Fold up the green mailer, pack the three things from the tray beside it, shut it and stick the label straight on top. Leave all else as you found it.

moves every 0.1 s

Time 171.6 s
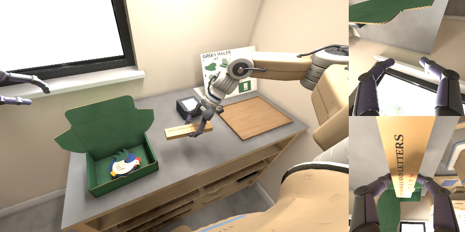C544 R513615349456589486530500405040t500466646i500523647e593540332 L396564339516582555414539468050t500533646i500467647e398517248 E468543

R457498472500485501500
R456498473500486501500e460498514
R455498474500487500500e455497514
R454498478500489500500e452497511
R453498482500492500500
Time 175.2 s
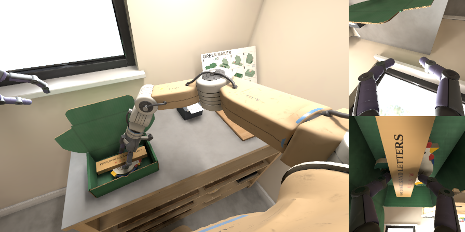C544 R447636328458588480542500409057t500459646i500533647e528554332 L397564339516582555414539468050t500533646i500467647e399517248 E468543

Rt500505500
hold
hold
R501492499
R501481499
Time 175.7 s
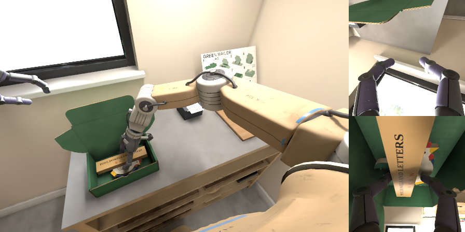C544 R447636328458588480542500409055t500464646i500535647e528553332 L397564339516582555414539468050t500533646i500467647e399517248 E468543

R502472498
R503469496
R504465493e504477504
R506460489
R506468490501500500500
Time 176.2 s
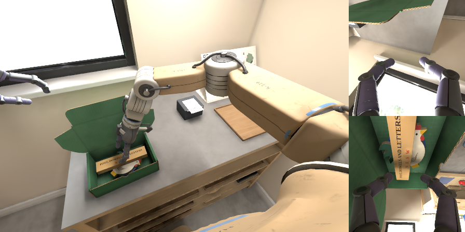C544 R449619326457588480542500409055t500464646i500535647e532542335 L397564339516582555414539468050t500533646i500467647e399517248 E468543

R504483494
hold
hold
hold
hold
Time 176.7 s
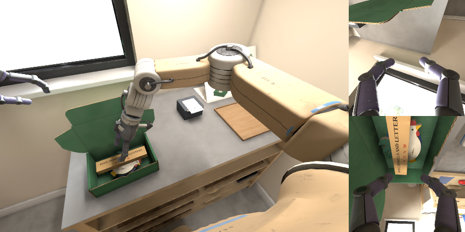C544 R449615325457588481542501409055t500464646i500535647e533540335 L397564339516582555414539468050t500533646i500467647e399517248 E468543

hold
R500499498
hold
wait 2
B496497503
B487490511
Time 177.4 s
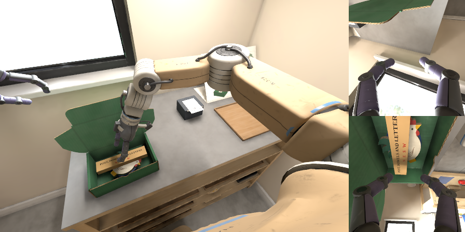C544 R449615324457588481542501409055t500464646i500535647e533540335 L397564339516582555414539468050t500533646i500467647e400517248 E468543

R503498498500500500500 B475482519
B469477524
B470478523
B479485516
hold
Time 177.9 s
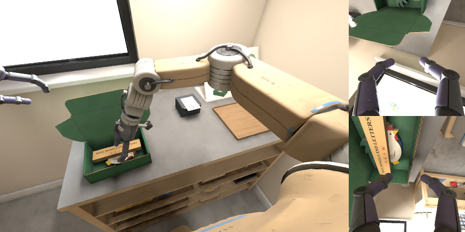C543 R448614325457588481542501409055t500464646i500535647e530540336 L396563339516582555413538468050t500533646i500467647e397517250 E468543

hold
hold
hold
hold
hold
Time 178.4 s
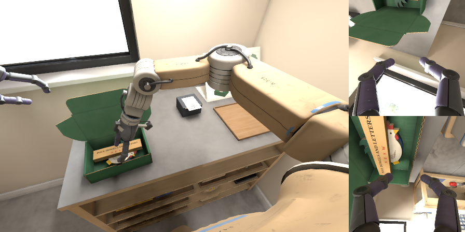C544 R449615324458588481542501409055t500464646i500535647e533540335 L397564339516582555414539468050t500533646i500467647e399517248 E468543

hold
hold
hold
hold
R505494503496506500500t500502500i500497499 L511509493502507502500t500490500i500510500
